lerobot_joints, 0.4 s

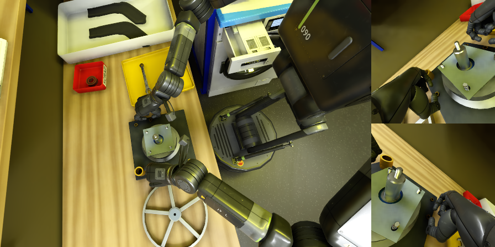R joints 54 24 -80 86 18 -65 74, 540 -61 42, 8 3 -100, 100 -1 8, 9, tips 17 30 107, 18 65 108, 6 43 74, -9 40 66, -21 39 59. L joints 47 40 -70 92 30 -47 50, 535 154 45, 8 -10 -99, -97 22 -10, 9, tips 18 -30 107, 18 -65 107, 6 -44 74, -10 -40 66, -21 -39 59. Torso joints 372. Base. Camera 412 222 710, -2 -31 -95, -97 23 -6
{"right_j1.pos": 54.3, "right_j2.pos": 23.7, "right_j3.pos": -79.7, "right_j4.pos": 86.5, "right_j5.pos": 18.3, "right_j6.pos": -65.4, "right_j7.pos": 73.8, "right_grip.pos": 9, "right_thumb_x.pos": 17.5, "right_thumb_y.pos": 29.8, "right_thumb_z.pos": 106.7, "right_index_x.pos": 17.9, "right_index_y.pos": 64.5, "right_index_z.pos": 107.8, "right_middle_x.pos": 6.4, "right_middle_y.pos": 43.3, "right_middle_z.pos": 74.0, "right_ring_x.pos": -9.4, "right_ring_y.pos": 39.8, "right_ring_z.pos": 66.2, "right_little_x.pos": -21.2, "right_little_y.pos": 39.1, "right_little_z.pos": 59.3, "left_j1.pos": 47.5, "left_j2.pos": 40.4, "left_j3.pos": -69.8, "left_j4.pos": 92.0, "left_j5.pos": 30.1, "left_j6.pos": -46.5, "left_j7.pos": 49.7, "left_grip.pos": 9, "left_thumb_x.pos": 17.6, "left_thumb_y.pos": -30.2, "left_thumb_z.pos": 106.7, "left_index_x.pos": 17.8, "left_index_y.pos": -64.6, "left_index_z.pos": 107.4, "left_middle_x.pos": 6.4, "left_middle_y.pos": -43.8, "left_middle_z.pos": 73.8, "left_ring_x.pos": -9.8, "left_ring_y.pos": -40.3, "left_ring_z.pos": 65.8, "left_little_x.pos": -21.4, "left_little_y.pos": -39.0, "left_little_z.pos": 59.4, "t1.pos": 371.9, "forward.pos": 0.0, "left.pos": 0.0, "turn_left.pos": 0.0}

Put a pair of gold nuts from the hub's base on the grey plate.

{"right_j1.pos": 54.7, "right_j2.pos": 23.0, "right_j3.pos": -80.1, "right_j4.pos": 85.6, "right_j5.pos": 18.4, "right_j6.pos": -66.5, "right_j7.pos": 73.0, "right_grip.pos": 9, "right_thumb_x.pos": 17.5, "right_thumb_y.pos": 29.9, "right_thumb_z.pos": 106.9, "right_index_x.pos": 17.9, "right_index_y.pos": 64.5, "right_index_z.pos": 107.8, "right_middle_x.pos": 6.4, "right_middle_y.pos": 43.2, "right_middle_z.pos": 74.0, "right_ring_x.pos": -9.4, "right_ring_y.pos": 39.8, "right_ring_z.pos": 66.2, "right_little_x.pos": -21.0, "right_little_y.pos": 39.3, "right_little_z.pos": 59.4, "left_j1.pos": 49.4, "left_j2.pos": 39.5, "left_j3.pos": -71.5, "left_j4.pos": 90.5, "left_j5.pos": 30.7, "left_j6.pos": -48.6, "left_j7.pos": 46.0, "left_grip.pos": 10, "left_thumb_x.pos": 17.6, "left_thumb_y.pos": -30.0, "left_thumb_z.pos": 106.7, "left_index_x.pos": 17.8, "left_index_y.pos": -64.5, "left_index_z.pos": 107.3, "left_middle_x.pos": 5.7, "left_middle_y.pos": -43.9, "left_middle_z.pos": 74.3, "left_ring_x.pos": -9.8, "left_ring_y.pos": -39.8, "left_ring_z.pos": 65.0, "left_little_x.pos": -20.7, "left_little_y.pos": -38.3, "left_little_z.pos": 58.6, "t1.pos": 371.9, "forward.pos": 0.0, "left.pos": -0.1, "turn_left.pos": 0.0}
